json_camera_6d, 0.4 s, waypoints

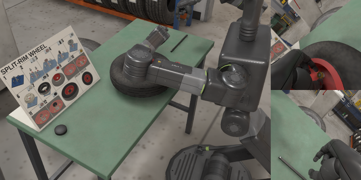R 262 -395 1613, 0 75 66, -92 -25 29, 10, tips 15 29 124, 15 64 125, 7 43 74, -10 41 66, -21 39 60. L 21 -136 1439, 0 75 66, 88 32 -36, 10, tips 15 -29 124, 15 -64 124, 6 -44 74, -10 -40 66, -22 -39 60. Base. Camera 940, 0 -75 -66
{"right": {"position": [0.262, -0.395, 1.613], "rotation": [-0.383, 0.607, -0.696, -0.924, -0.254, 0.287], "gripper": 0.010, "thumb": [0.015, 0.029, 0.124], "index": [0.015, 0.064, 0.125], "middle": [0.007, 0.043, 0.074], "ring": [-0.010, 0.041, 0.066], "little": [-0.021, 0.039, 0.060]}, "left": {"position": [0.021, -0.136, 1.439], "rotation": [0.482, -0.581, 0.656, 0.876, 0.321, -0.359], "gripper": 0.010, "thumb": [0.015, -0.029, 0.124], "index": [0.015, -0.064, 0.124], "middle": [0.006, -0.044, 0.074], "ring": [-0.010, -0.040, 0.066], "little": [-0.022, -0.039, 0.060]}, "base": [0.000, 0.000, 0.000]}

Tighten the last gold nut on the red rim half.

{"right": {"position": [0.262, -0.395, 1.612], "rotation": [-0.391, 0.603, -0.696, -0.920, -0.262, 0.290], "gripper": 0.011, "thumb": [0.015, 0.029, 0.124], "index": [0.016, 0.064, 0.126], "middle": [0.007, 0.043, 0.074], "ring": [-0.010, 0.041, 0.066], "little": [-0.021, 0.039, 0.060]}, "left": {"position": [0.019, -0.137, 1.439], "rotation": [0.193, -0.645, 0.739, 0.981, 0.128, -0.145], "gripper": 0.012, "thumb": [0.015, -0.029, 0.124], "index": [0.015, -0.069, 0.125], "middle": [0.006, -0.043, 0.074], "ring": [-0.010, -0.040, 0.065], "little": [-0.021, -0.039, 0.060]}, "base": [0.000, 0.000, 0.000]}
